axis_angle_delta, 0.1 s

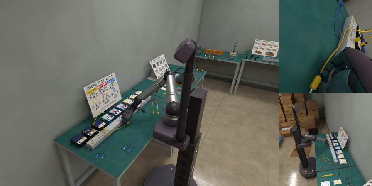R 490 23 15, 34 0 -94, 0 100 0, 4, tips 15 34 125, 15 61 126, 6 43 75, -10 40 66, -21 39 59. Base. Camera -328 1086 1040, 47 -75 -47, -85 -53 0

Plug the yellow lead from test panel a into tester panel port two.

position: -1.9 0.0 -0.1; rotation: -0.83 0.52 -0.19 0.1; gripper: 0.3; thumb: 0.0 0.0 0.0; index: 0.0 0.0 0.0; middle: 0.0 0.0 0.0; ring: 0.0 0.0 0.0; little: 0.0 0.1 -0.1
base: 0.0 0.0 0.0
